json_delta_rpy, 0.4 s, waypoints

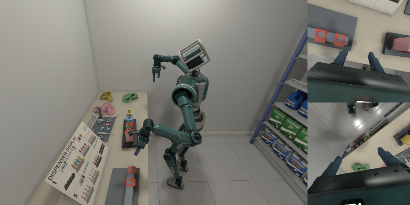R 401 -113 358, 0 0 -100, 0 100 0, 110. L 231 612 153, 31 15 -94, 44 -90 0, 60. Base. Camera -108 1182 883, 33 -80 -50, -92 -40 4

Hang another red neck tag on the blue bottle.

{"right": {"position": {"x": 0.0, "y": 0.1, "z": 0.0}}, "left": {"position": {"x": -63.5, "y": 142.1, "z": -25.7}, "rotation": {"roll": 0.5, "pitch": 0.2, "yaw": -0.8}}, "base": {"forward": -0.1, "left": 0.2, "turn_left": 0.0}}
